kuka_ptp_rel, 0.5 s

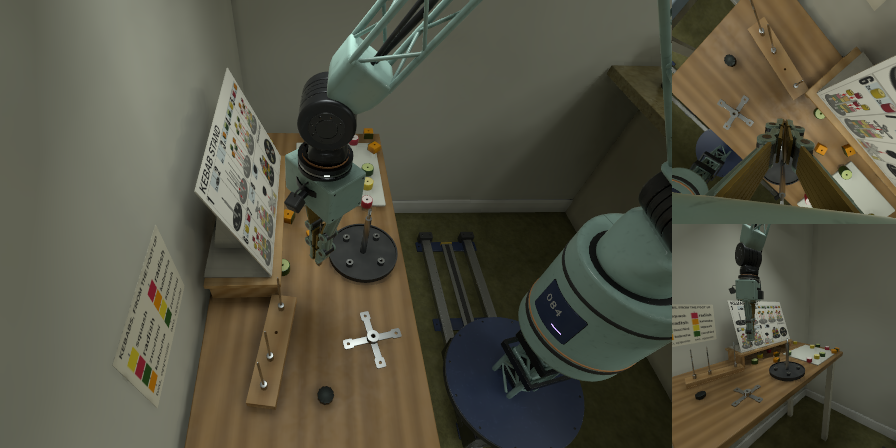R joints 16 32 114 2 34 -45, 692 -188 197, 2 1 -100, 46 -89 0, 3. Torso joints 158. Base. Camera 821 286 874, -20 -61 -77, -96 26 5

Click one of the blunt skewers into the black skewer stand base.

PTP_REL {A1 6.94, A2 -2.99, A3 7.54, A4 0.09, A5 -4.29, A6 -13.03}
GRIP(0.0)
